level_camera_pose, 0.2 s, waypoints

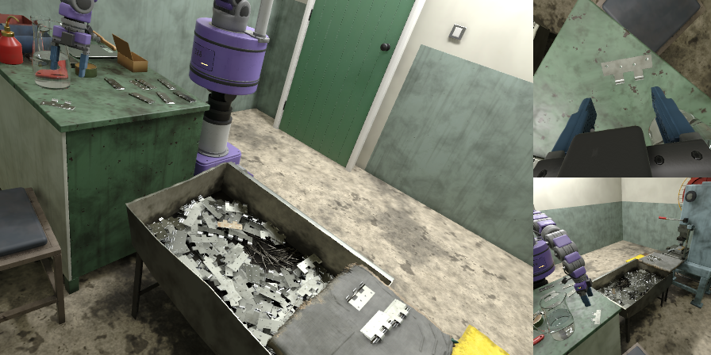R -545 449 1174, -6 98 -21, -99 -8 -9, 72. Base. Camera 1344, 13 50 86, 97 -24 0
R364612543494598479401492491072 B500500500

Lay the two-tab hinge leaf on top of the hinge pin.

B501492500
